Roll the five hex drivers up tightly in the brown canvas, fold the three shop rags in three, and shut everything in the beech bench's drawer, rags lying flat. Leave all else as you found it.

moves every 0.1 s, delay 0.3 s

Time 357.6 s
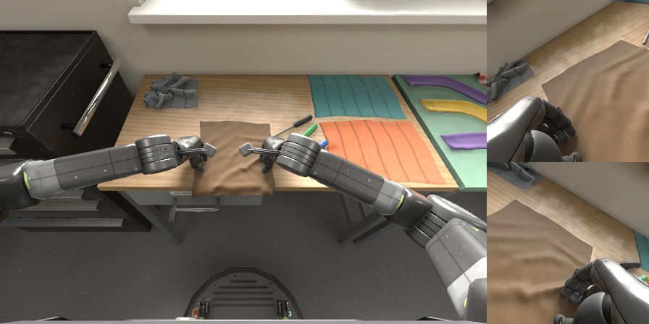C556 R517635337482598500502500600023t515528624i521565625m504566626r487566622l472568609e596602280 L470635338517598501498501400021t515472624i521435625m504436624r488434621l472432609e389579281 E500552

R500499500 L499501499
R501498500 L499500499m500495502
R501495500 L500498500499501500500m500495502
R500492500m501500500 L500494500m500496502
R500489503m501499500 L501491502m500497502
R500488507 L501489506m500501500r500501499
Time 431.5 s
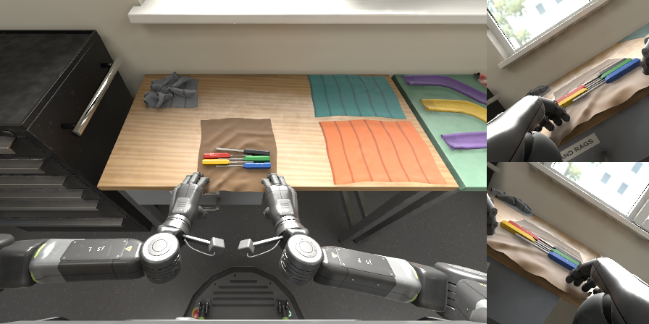C556 R518641313485586549500450587079t515501625i521593626m504597625r488594622l473591608e603615252 L474641313515586549500550413076t515499624i521409625m504406625r487408622l473407608e388600261 E500552

R500502503508500500500t500504500i500496500m500495500r500495500l499500500e500500498 L500501503508500499500t500496500i500505500r500504500
R500502503508500500500t500505500i500496500m500495500r500495500 L501501503508500499500t500498500m500505500r500504500
R501501503508500500500t500504500i500496500m500495500r500495500l499499499 L501501503508500500500t500499500i500503500m500505500r500505500l500502500
R501501503508500500500t500504500i500496500m500495500r500495500l499500499 L500501503508500500500m500505500l500503500e503503501
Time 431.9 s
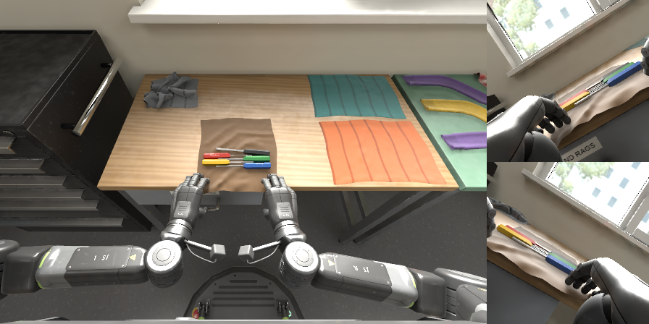C556 R518642314485579559500440580071t515504624i521589626m504591625r488590621l473586610e603615250 L474642315516579559500560420061t515490624i521415625m504411625r487413621l472413609e389602259 E500552

R500501503508500500500t500504500i500496500m500495500r500495500l499501499 L500501503508500500500t500496500i500504500m500505500r500505500l500504500
R500501503508500500500t500504500i500496500m500495500r500495500l499503498 L500501503508500500500t500496500m500505500
R500501503508500500500t500504500i500495500m500495500r500495500l499508498 L500501502508500500500t500496500i500505500m500505500r500505500l500504500
R500501502508500501500t500504500i500495500m500495500r500495500 L500501502508500500500t500496500m500505500
